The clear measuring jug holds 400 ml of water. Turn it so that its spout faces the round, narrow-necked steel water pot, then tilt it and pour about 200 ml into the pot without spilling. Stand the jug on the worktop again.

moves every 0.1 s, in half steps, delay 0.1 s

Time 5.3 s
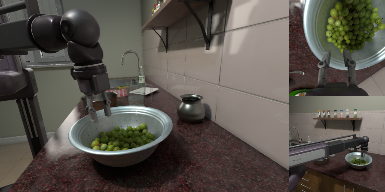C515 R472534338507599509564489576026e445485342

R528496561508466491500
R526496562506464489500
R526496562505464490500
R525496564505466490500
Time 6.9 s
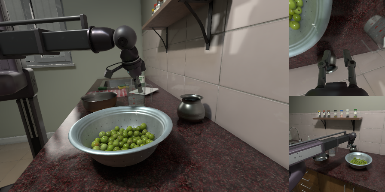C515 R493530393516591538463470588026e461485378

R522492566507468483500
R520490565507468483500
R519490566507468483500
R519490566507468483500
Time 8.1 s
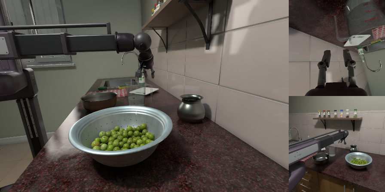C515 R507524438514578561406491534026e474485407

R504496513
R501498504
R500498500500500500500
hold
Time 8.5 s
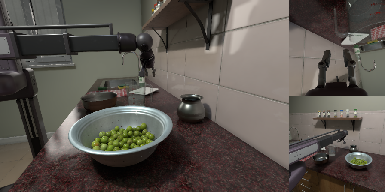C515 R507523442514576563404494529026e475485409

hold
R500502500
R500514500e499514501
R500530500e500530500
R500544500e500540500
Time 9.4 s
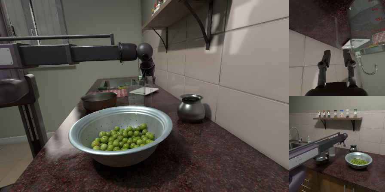C515 R507534442514578562404494529026e475496410

R499550499e500544500
R500550497e500544500
R501552499e500544500
R500548500e500544500
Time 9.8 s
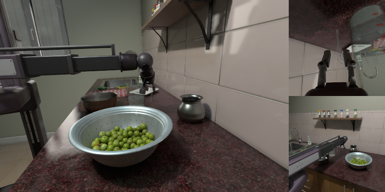C515 R507544442514578562404494529026e475506410

R500536500e497540497
R500518500e499522496
hold
hold
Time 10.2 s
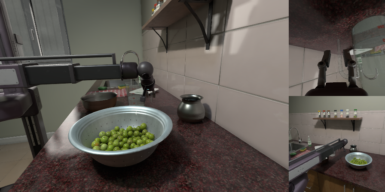C515 R508552442514576563404494529026e475514409

R500498503
R502500509
R505500517
R504500523500502500500
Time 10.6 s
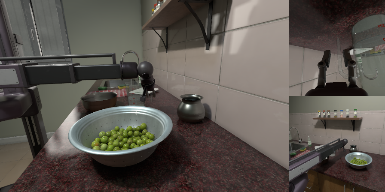C515 R508551443514576563404494529026e475514410

R506500527
R507500529
R508500527
R509500525
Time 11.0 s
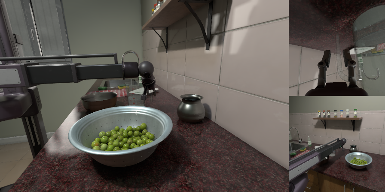C515 R509551449514576563405494530026e477514415

R506500519
R502500511
R501500504
hold
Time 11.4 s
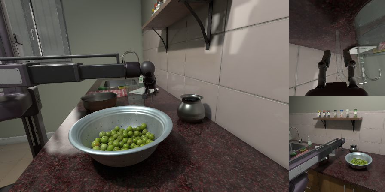C515 R510551453514577563405494530026e478514419

R500500500500500500474
hold
hold
hold
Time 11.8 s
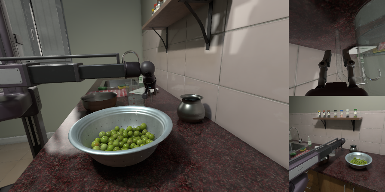C515 R510551454514577563405494530019e478514419

hold
hold
hold
hold
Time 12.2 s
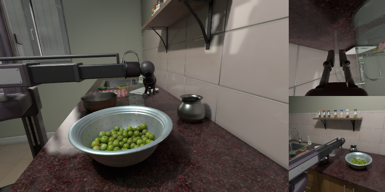C515 R510551454515577563405494529009e478514419

hold
hold
R501496499
R501484499e501486499
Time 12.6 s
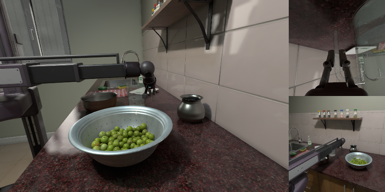C515 R510551454515577563405494530009e478514419

R499468499e501470499
R497452500e502460496
R497440500e500456492
R499440499501500504500e500456492
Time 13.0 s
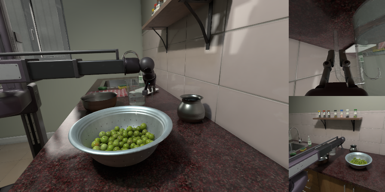C515 R510546453516576563405495530009e477508419

R499442499e502456493
R499444499497500505500e503456497
R499446499e501456499
R499448499e501456499
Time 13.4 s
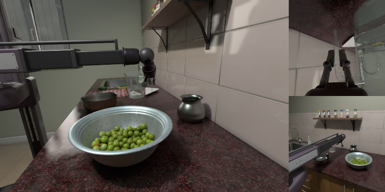C515 R510535453515575564405494529009e477498418

R500454500497500505500e503456503
R500470500e503470506
Re500488503
hold
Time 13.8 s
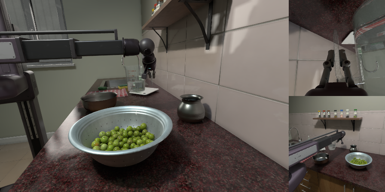C515 R510526453514576563405494529009e478489419

hold
hold
hold
R499498496
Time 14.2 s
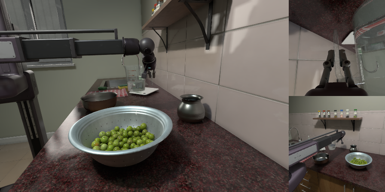C515 R510526453515577563405494529009e478489419

R499498493501502504500
R500498482501506504500
R503498468500510503500
R505498452501514501500
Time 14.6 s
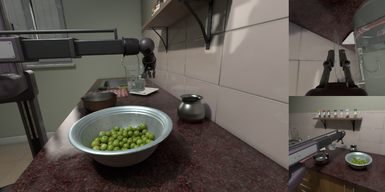C515 R511526452515577562405493531009e478489418

R508498440503518503500
R508500428501522504500
R510500424500526503500
R509498420500526503500
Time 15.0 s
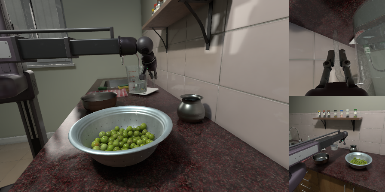C515 R512526439524576560410494544009e475489408

R510498418501526504500
R512500420503528503500
R512500420501528501500
R512500420500526503500
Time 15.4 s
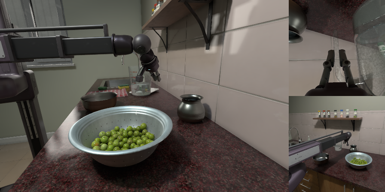C515 R515526421536577554421494561009e472489395

R513498419501528504500
R514498420503528503500
R514498420501528501500
R516498422501528501500
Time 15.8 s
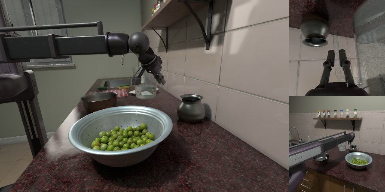C515 R518526404546577545436494577009e470489383

R519500422503530503500
R521500422503530503500
R524498422501530501500
R528498424501530501500
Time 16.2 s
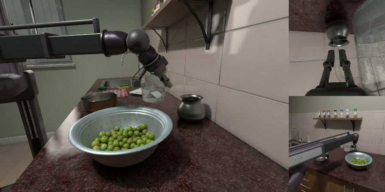C515 R523526386555577533455494589009e471489373

R532498425503532503500
R539498430503530503500
R545498436501530501500
R551500441503528500500
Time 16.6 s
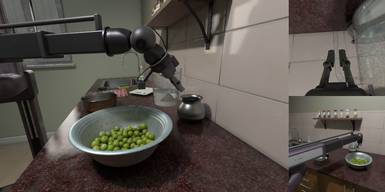C515 R530526370561577519477494597009e476488365

R555500448503526500500
R556500458503524500500
R553500469503518500500
R544498480503512500500
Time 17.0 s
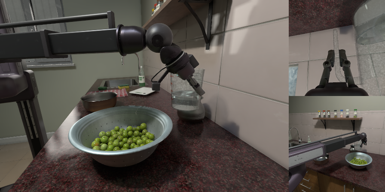C515 R542526358563577506497495600009e486488360

R530498489504508499500
R517498495504504499500
R507498499503502500500
R500498500504500499500
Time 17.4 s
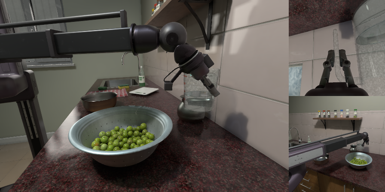C515 R550526355563577501504495600009e494488359

hold
hold
R497500500504500499500
hold
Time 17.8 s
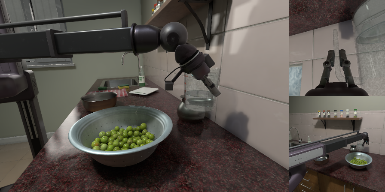C515 R551526355564577502504495600009e494488358

hold
R501496501500500497500
R503496503497500497500
R500496500493500498500
